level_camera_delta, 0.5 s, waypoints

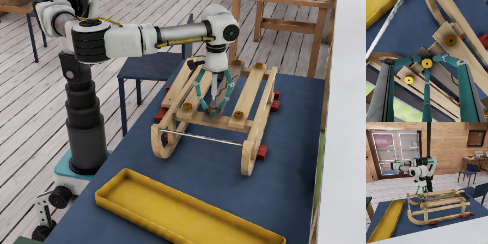R 100 717 1191, 0 100 0, 7 0 100, 37, tips 0 -25 199, 22 13 200, -21 13 199. Base. Camera 907, 0 54 84, 100 -1 0

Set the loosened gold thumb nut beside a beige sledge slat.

R501500500500606500501t500501500i499500500m500500500 B500500500
